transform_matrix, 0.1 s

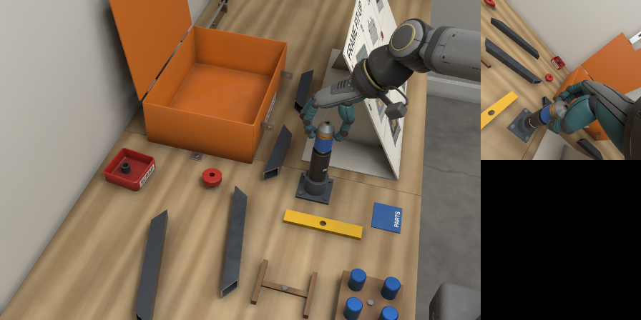R 411 -241 1007, -1 0 -100, 100 -1 -1, 32, tips 12 17 104, 20 62 105, 6 62 106. Base. Camera 388 436 1608, 17 -68 -71, -96 -27 3
matrix: 0.012 1.000 -0.008 0.411 1.000 -0.012 0.004 -0.241 0.003 -0.008 -1.000 1.007; gripper: 0.032; thumb: 0.012 0.017 0.104; index: 0.020 0.062 0.105; middle: 0.006 0.062 0.106
base: 0.000 0.000 0.000

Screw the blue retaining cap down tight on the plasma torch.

matrix: -0.127 0.992 0.001 0.411 0.992 0.127 0.005 -0.241 0.005 0.001 -1.000 1.007; gripper: 0.025; thumb: 0.012 0.021 0.104; index: 0.020 0.058 0.105; middle: 0.006 0.056 0.106
